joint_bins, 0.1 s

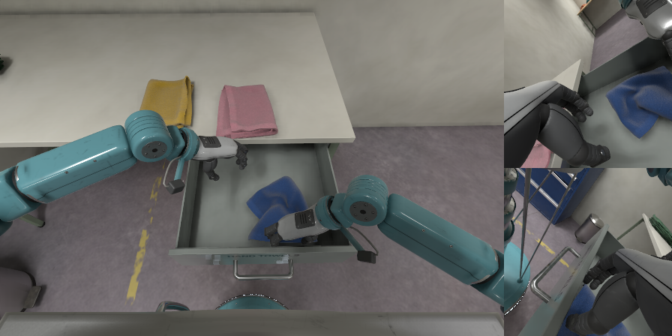R joints 23 41 -50 121 59 -65 -37, 305 -91 760, 0 0 -100, 0 100 0, 54, tips 15 12 124, 21 81 125, 4 81 125. L joints 54 39 -67 109 56 -50 0, 458 59 833, 5 -10 -99, -47 88 -11, 53, tips 15 -13 125, 21 -81 126, 4 -81 126. Torso joints 283. Base. Head 0 57. Camera 148 0 1324, 54 0 -84, 0 -100 0

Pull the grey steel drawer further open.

127 129 128 130 127 128 129 144 128 128 128 128 128 128 128 128 128 128 128 128 128 128 128 128 142 128 128 128 128 128 128 128 128 128 128 128 128 128 128 128
